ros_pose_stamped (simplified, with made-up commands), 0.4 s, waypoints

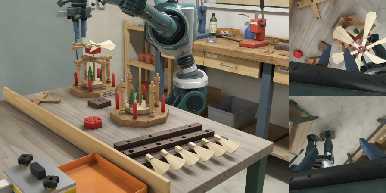R 304 -325 360, 0 0 -100, 0 -100 0, 110. L 428 303 274, 0 0 -100, -44 -90 0, 34. Base. Camera 105 1790 500, 3 -95 -32, -100 -3 1
right_pose: {position: {x: 0.3039, y: -0.3250, z: 0.3601}, orientation: {x: -1.000, y: 0.000, z: 0.001, w: 0.000}}
right_gripper: {position: 0.1100}
left_pose: {position: {x: 0.4283, y: 0.3030, z: 0.2738}, orientation: {x: 0.974, y: -0.226, z: 0.002, w: 0.001}}
left_gripper: {position: 0.0339}
base: {forward: 0.0000, left: 0.0000, turn_left: 0.000}

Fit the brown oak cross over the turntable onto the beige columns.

right_pose: {position: {x: 0.3036, y: -0.3249, z: 0.3606}, orientation: {x: -1.000, y: 0.000, z: 0.001, w: 0.000}}
left_pose: {position: {x: 0.4382, y: 0.3074, z: 0.2718}, orientation: {x: 0.974, y: -0.227, z: 0.002, w: 0.001}}
